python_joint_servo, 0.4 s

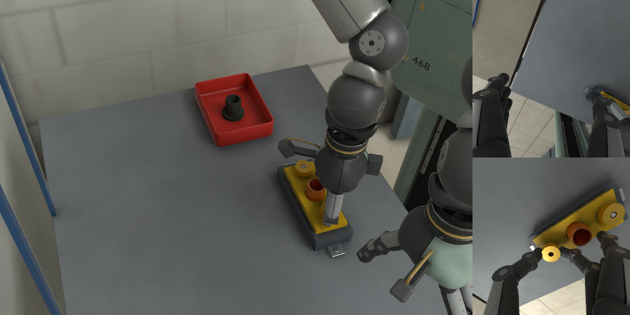R joints 131 10 -114 115 -59 29 -21, 422 -1 66, 1 0 -100, -81 -59 -1, 22, tips 0 -21 144, 23 78 145, 0 18 146, -23 88 140. L joints 144 27 -129 98 -75 44 -119, 523 200 183, 0 0 -100, 0 -100 0, 126, tips 0 76 145, 23 -74 147, 0 -74 147, -23 -74 147. Torso joints 604. Base. Camera 915 284 785, -47 -48 -74, -73 68 2
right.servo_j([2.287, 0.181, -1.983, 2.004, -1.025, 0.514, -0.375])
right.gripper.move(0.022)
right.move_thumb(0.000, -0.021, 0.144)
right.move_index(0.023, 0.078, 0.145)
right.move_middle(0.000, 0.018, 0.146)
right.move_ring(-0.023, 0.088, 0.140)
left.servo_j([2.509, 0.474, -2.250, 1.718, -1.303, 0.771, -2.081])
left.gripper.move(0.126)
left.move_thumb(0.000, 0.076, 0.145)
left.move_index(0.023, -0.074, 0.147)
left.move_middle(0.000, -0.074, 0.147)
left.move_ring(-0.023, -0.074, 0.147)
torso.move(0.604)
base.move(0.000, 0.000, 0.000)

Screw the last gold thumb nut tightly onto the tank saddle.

right.servo_j([2.229, 0.195, -1.933, 1.995, -1.094, 0.485, 0.212])
right.gripper.move(0.007)
right.move_thumb(0.000, 0.002, 0.134)
right.move_middle(0.000, -0.014, 0.129)
right.move_ring(-0.023, 0.089, 0.140)
left.servo_j([2.508, 0.473, -2.251, 1.716, -1.303, 0.772, -2.081])
